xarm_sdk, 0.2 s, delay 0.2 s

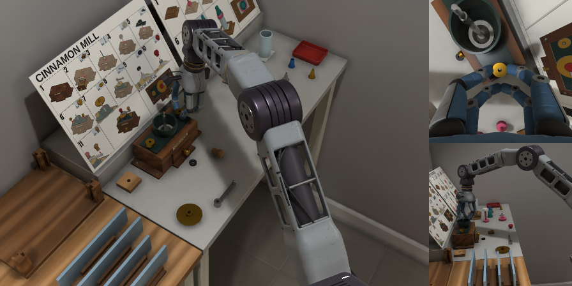R 918 -332 92, 9 19 -98, 89 -45 0, 18, tips 18 -18 146, 18 16 146, -18 6 142, -18 -5 142. Camera 251 534 1194, 36 -55 -75, -83 -55 1
arm.set_servo_cartesian([918.2, -332.5, 91.8, -179.8, -11.9, 63.0])
arm.set_gripper_position(123)
arm.move_thumb(18.3, -17.9, 145.9)
arm.move_index(18.4, 16.4, 146.0)
arm.move_middle(-18.4, 6.1, 141.9)
arm.move_ring(-18.4, -5.0, 142.1)

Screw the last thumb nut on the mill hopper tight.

arm.set_servo_cartesian([909.4, -324.3, 92.9, -179.8, -11.9, 28.1])
arm.set_gripper_position(25)
arm.move_thumb(18.4, -2.1, 139.3)
arm.move_index(18.4, -7.4, 135.2)
arm.move_middle(-18.4, -5.3, 136.1)
arm.move_ring(-18.4, 6.0, 136.2)
